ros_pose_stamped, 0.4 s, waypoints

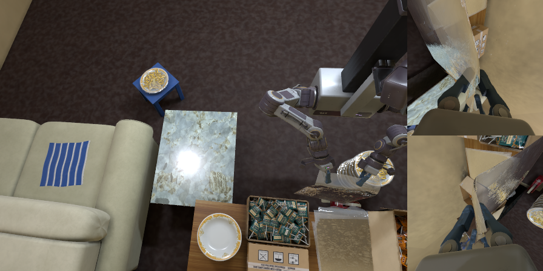R 434 -103 813, 72 35 -60, -56 -20 -80, 1. L 433 31 810, 72 -35 -60, 57 -20 80, 2. Base. Camera 692 -482 1987, -34 -15 -93, -11 99 -12
right_pose: {position: {x: 0.4342, y: -0.1033, z: 0.8128}, orientation: {x: -0.742, y: 0.497, z: -0.225, w: 0.389}}
right_gripper: {position: 0.0015}
left_pose: {position: {x: 0.4332, y: 0.0308, z: 0.8099}, orientation: {x: 0.741, y: 0.499, z: 0.224, w: 0.389}}
left_gripper: {position: 0.0015}
base: {forward: 0.0000, left: 0.0000, turn_left: 0.000}

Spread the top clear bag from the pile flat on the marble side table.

right_pose: {position: {x: 0.4343, y: -0.1045, z: 0.8134}, orientation: {x: -0.743, y: 0.497, z: -0.225, w: 0.389}}
right_gripper: {position: 0.0000}
left_pose: {position: {x: 0.4329, y: 0.0289, z: 0.8100}, orientation: {x: 0.741, y: 0.500, z: 0.224, w: 0.389}}
left_gripper: {position: 0.0005}
base: {forward: -0.0177, left: -0.0846, turn_left: -0.048}
